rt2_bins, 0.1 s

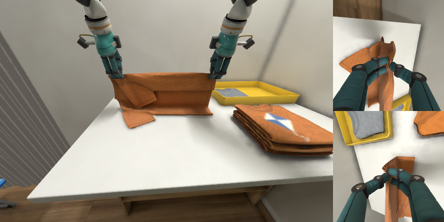R 652 -184 964, 41 1 -91, -91 -1 -41, 0, tips 0 -6 143, 12 7 145, -12 7 145. L 653 187 966, 41 0 -91, 91 1 41, 0, tips 0 9 144, 12 -8 145, -12 -9 145. Base. Head 0 30. Camera 199 0 1060, 87 0 -50, 0 -100 0

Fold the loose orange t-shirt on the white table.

0 116 128 119 128 124 128 255 128 128 128 128 128 128 128 128 128 116 128 119 128 125 128 255 128 128 128 128 128 128 128 128 128 128 128 128 128 128
